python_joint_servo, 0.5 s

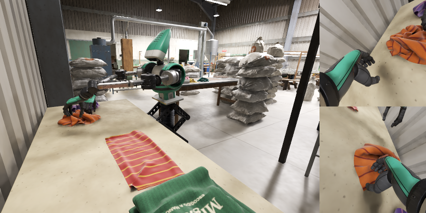R joints 93 31 -97 68 107 -43 -29, 635 -76 855, 1 2 -100, 54 84 2, 50, tips 15 14 124, 21 79 126, 4 79 125, -13 80 122, -28 82 109. L joints 96 26 -90 37 115 -46 -36, 757 204 942, 14 -10 -99, -80 57 -17, 46, tips 15 -16 124, 21 -77 126, 4 -77 125, -13 -77 122, -28 -79 109. Torso joints 226. Base. Camera 755 1227 1268, -47 -83 -29, -87 49 1
right.servo_j([1.615, 0.547, -1.694, 1.194, 1.862, -0.758, -0.503])
right.gripper.move(0.050)
right.move_thumb(0.015, 0.014, 0.124)
right.move_index(0.021, 0.079, 0.126)
right.move_middle(0.004, 0.079, 0.125)
right.move_ring(-0.013, 0.080, 0.122)
right.move_little(-0.028, 0.082, 0.109)
left.servo_j([1.676, 0.460, -1.576, 0.637, 2.011, -0.811, -0.628])
left.gripper.move(0.046)
left.move_thumb(0.015, -0.016, 0.124)
left.move_index(0.021, -0.077, 0.126)
left.move_middle(0.004, -0.077, 0.125)
left.move_ring(-0.013, -0.077, 0.122)
left.move_little(-0.028, -0.079, 0.109)
torso.move(0.226)
base.move(0.000, 0.000, 0.000)

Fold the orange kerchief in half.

right.servo_j([1.578, 0.516, -1.706, 1.141, 1.880, -0.726, -0.547])
right.move_index(0.021, 0.080, 0.126)
right.move_ring(-0.013, 0.080, 0.121)
left.servo_j([1.673, 0.457, -1.574, 0.631, 2.013, -0.811, -0.632])
left.move_index(0.021, -0.077, 0.125)
left.move_ring(-0.013, -0.077, 0.121)
